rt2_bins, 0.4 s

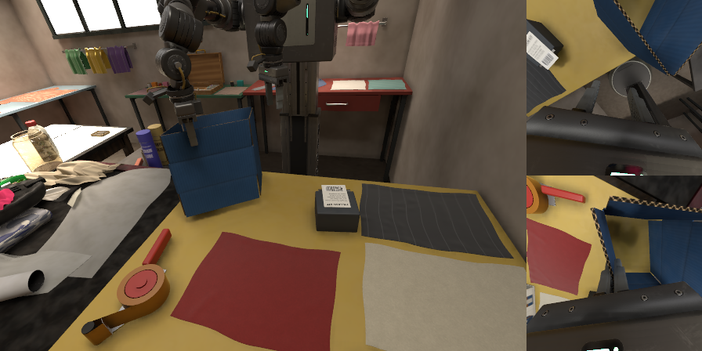R 668 -157 1076, 0 0 -100, -80 -60 0, 3. L 415 18 1111, 0 -1 -100, -66 -75 1, 50. Base. Camera 1218 267 1366, -78 -31 -54, -32 95 -8

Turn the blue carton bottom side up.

0 123 175 128 127 127 159 255 128 128 128 128 128 128 139 128 128 128
